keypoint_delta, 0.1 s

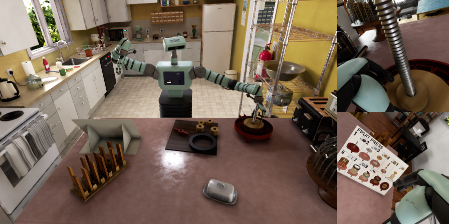R -368 458 1456, 0 100 0, -42 0 -91, 81, tips 13 -10 103, 18 89 104, 3 90 105. L 574 753 1173, -39 89 -24, -51 1 86, 39, tips 13 -4 105, 12 -74 106, 5 -37 61. Base. Camera 879, -3 50 87, 100 5 0

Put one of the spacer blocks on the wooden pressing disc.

R500500500501500501501500501 L514481523498500506501499498t500501500i501499500m500500501 B500500500
